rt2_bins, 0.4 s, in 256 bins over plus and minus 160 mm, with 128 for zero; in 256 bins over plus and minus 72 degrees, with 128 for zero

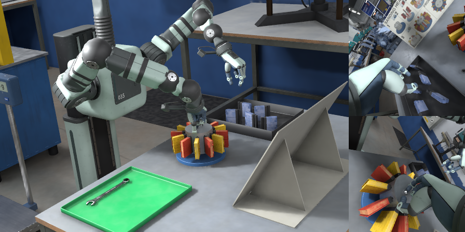R 462 -35 100, 2 0 -100, -43 91 0, 8, tips 14 25 90, 15 54 90, 5 36 60, -8 34 54. L 447 246 180, 0 1 -100, -100 4 0, 14, tips 13 -21 104, 13 -57 105, 5 -37 63, -8 -28 56. Base. Camera 1416 -1276 784, -60 71 -37, 79 61 -9

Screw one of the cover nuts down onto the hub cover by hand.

0 126 129 128 127 128 211 214 128 128 128 128 129 129 128 128 128 128 128 128 128 128 128 128 128 128 212 128 128 128 128 128 128 128 128 128 128 128 128 128 128 128
